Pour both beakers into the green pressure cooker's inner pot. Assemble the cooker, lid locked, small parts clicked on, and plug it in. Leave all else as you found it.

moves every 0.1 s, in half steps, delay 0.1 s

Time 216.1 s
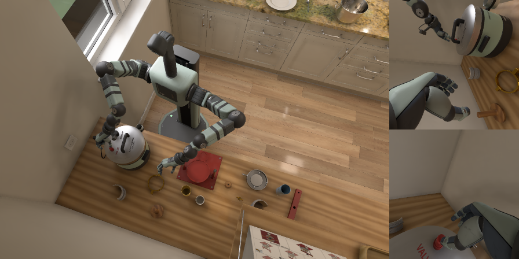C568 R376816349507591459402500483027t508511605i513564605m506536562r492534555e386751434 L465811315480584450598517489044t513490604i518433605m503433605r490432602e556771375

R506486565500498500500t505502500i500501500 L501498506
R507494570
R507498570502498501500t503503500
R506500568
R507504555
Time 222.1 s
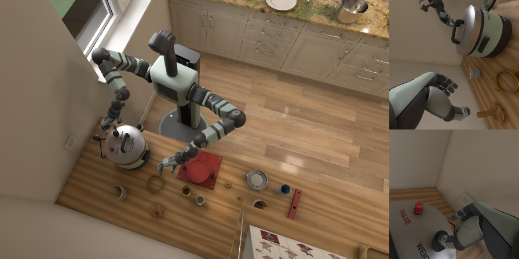C568 R379818373508591460402500480026t513513604i512566605m506536562r492534555e379746450 L465811315480584450598517489044t513490604i518433605m503433605r490432602e555771374

R493488502
R490490502
R490492500t504500501
Rt512499501
Rt513499501
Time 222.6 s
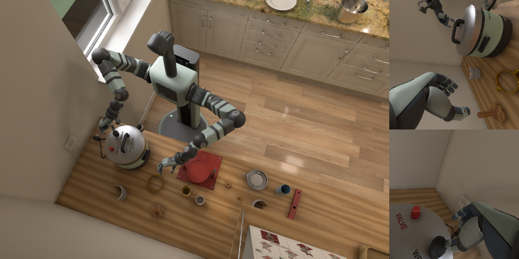C568 R377816372506592462402498480025t501513604i512566605m506536562r492534555e380745450 L465811315480584450598517489044t513490604i518433605m503433605r490432602e556771375

R499500502
Rt504500500
hold
hold
R500502503t501500500
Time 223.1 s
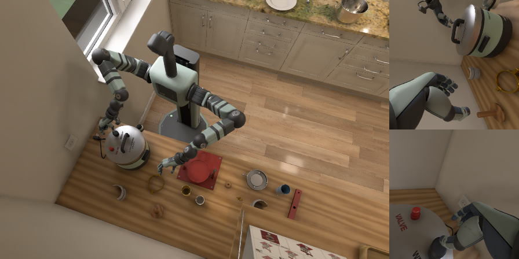C568 R377816371506592462402498480026t512513604i512566605m506536562r492534555e381745450 L465811315480584450598517489044t513490604i518433605m503433605r490432602e556771375

R503504503498500499500
R505508504
R503510505498500496500
R502512504
R500510503
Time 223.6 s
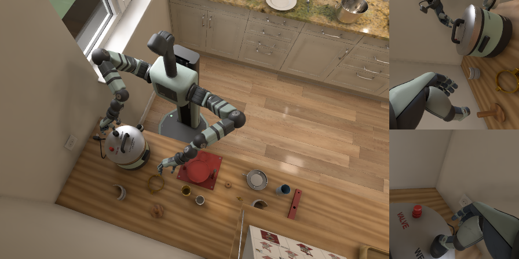C568 R378818372507592461402500480026t513513604i512566605m506536562r492534555e380745449 L465811315480584450598517489044t513490604i518433605m503433605r490432602e556771375

R500512503
R500516503
R500520503
R499524502t497498501
R500528500
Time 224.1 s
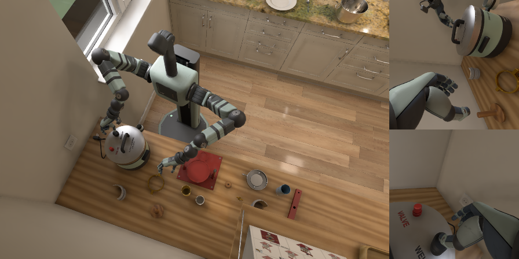C568 R378818372508591460402500480024t515514604i512566605m506536562r492534555e379745449 L465811316480584450598517489044t513490604i518433605m503433605r490432602e556771374

R498532499
R497502497500500500500t494496501
R495502496502500501500t493495501
R497502495t492495501
hold
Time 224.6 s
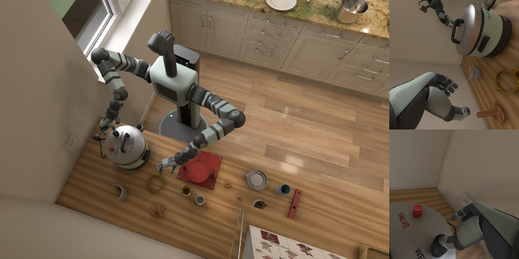C568 R378818371509591460402501480027t512511605i512566605m506536562r492534555e379746450 L465811315480584450598517489044t513490604i518433605m503433605r490432602e555771374

hold
hold
R499504502502502504500t497497500
R499490502
R499472502502500501500t498497499
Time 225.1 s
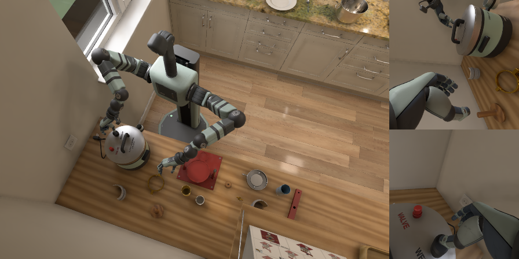C568 R378817371508591460402500481026t511512605i512566605m506536562r492534555e380745450 L465811315480584450598517489044t513490604i518433605m503433605r490432602e556771374

R500458503t500500499
R501458506t503502499
R501474506t503502500
hold
hold
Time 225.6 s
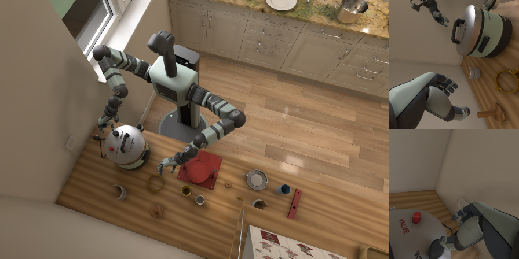C568 R378810372508592461402500481027t511512604i512566605m506536562r492534555e382743453 L465811315480584450598517489044t513490604i518433605m503433605r490432602e556771375

hold
hold
hold
Ri500502500m500500501
Rt500495501i502507501m499501510
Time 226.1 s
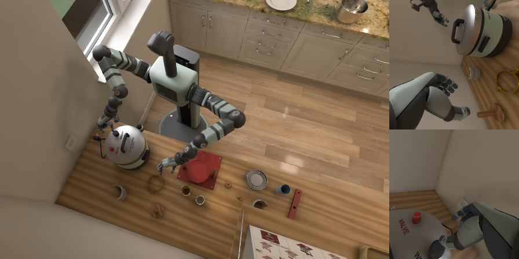C568 R378810372508592461402500481026t512512605i512566605m506536562r492534555e382743453 L465811315480584450598517489044t513490604i518433605m503433605r490432602e556771374

Rt500487501i504515501m498511529
Rt500480499i505519499m499535540
Rt501482498i505516498m500547532
Ri504510498m501543516
Rm501526503
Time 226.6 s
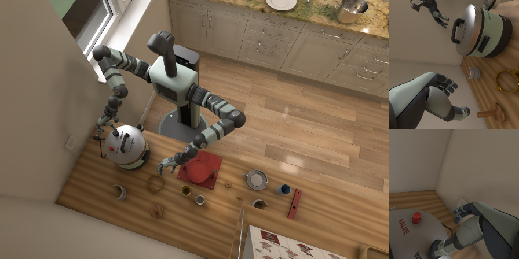C568 R378810371508592461402500481074t513493604i518587605m504572604r492534555e382743453 L465811315480584450598517489044t513490604i518433605m503433605r490432602e556771374

Rm501511500
hold
R493502502503502500500t500503501i500494501m500495500
R483510502510504498500t500506501i500490501m500491500
R466514500518506494500t500509501i500488501m500488500
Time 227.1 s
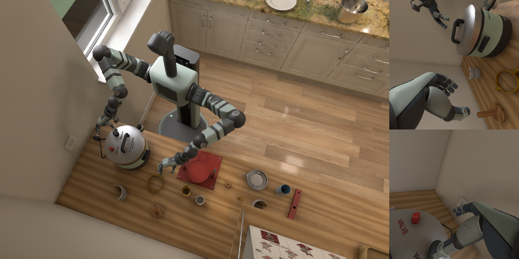C568 R377810371507592462402500481081t513491604i519586605m505587605r492534555e382743452 L465811315480584450598517489044t513490604i518433605m503433605r490432602e556771374

R446512497525510492500t500511500i501489500m500489500
R425514493533516488500t499511500i500495500m500495500e517512452
R407520490540522486500t499504500i500496500m500495500e537516427
R404536493540522486500t500504500e534530412
R414564504535518490500t500507500i500496500m500496500
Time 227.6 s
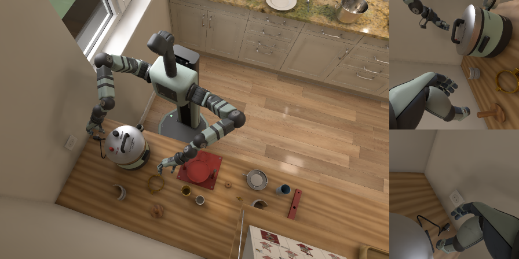C568 R360815370514598488401513497058t512504605i520574605m505574605r492534555e385746442 L465811315480584450598517489044t513490604i518433605m503433605r490432602e556771374

R426592514529512490500t500501500i500499500m500499500
R436610524523506491500t500506500i500497500m500497500
R440614528520502491500t500498500i500501500m500501500
R439612527525498489500
R438602524529496487500
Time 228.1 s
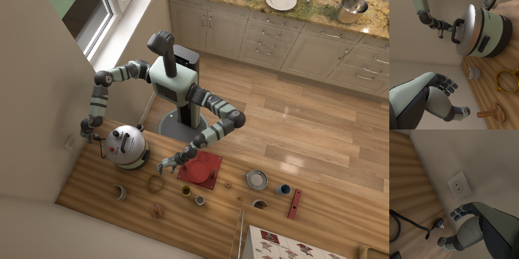C568 R342841375523597511403522508051t513508605i520571605m505572605r492534555e381760426 L465811315480584450598517489044t513490604i518433605m503433605r490432602e556771375

R441588518531494487500
R454568514526494490500
R475548511518496494500
R488528511510498498500
hold
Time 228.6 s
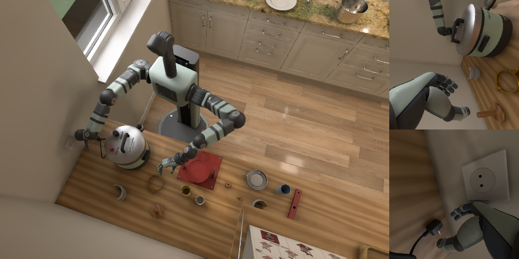C568 R331860379531589533405529510054t512506605i520572605m505573605r492534555e381785412 L465811315480584450598517489044t513490604i518433605m503433605r490432602e556771375

hold
hold
hold
hold
hold
